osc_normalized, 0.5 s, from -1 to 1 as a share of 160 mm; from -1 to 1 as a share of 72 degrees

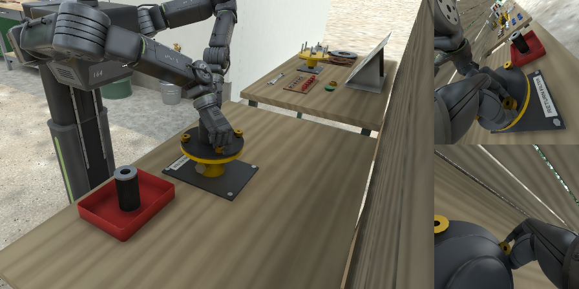R 566 -52 137, 0 0 -100, 95 -32 0, 13, tips 12 22 104, 12 57 105, 5 37 53, -9 36 47, -18 35 43. L 450 62 137, 0 1 -100, -40 92 1, 13, tips 13 -22 104, 14 -58 106, 6 -37 53, -9 -35 47, -18 -35 43. Base. Camera 906 -682 572, -42 75 -51, 86 51 4

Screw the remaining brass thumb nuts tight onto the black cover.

[-0.004, -0.001, -0.004, 0.000, 0.004, 0.685, 0.53, -0.003, -0.031, 0.003, -0.002, 0.029, 0.002, 0.000, 0.000, 0.000, 0.000, 0.000, 0.000, 0.000, 0.000, 0.000, 0.005, -0.004, 0.002, -0.001, -0.003, 0.683, 0.56, -0.002, 0.025, 0.001, 0.000, -0.026, 0.002, 0.000, 0.000, 0.000, 0.000, 0.000, 0.000, 0.000, 0.000, 0.000, 0.000, 0.000, 0.000]
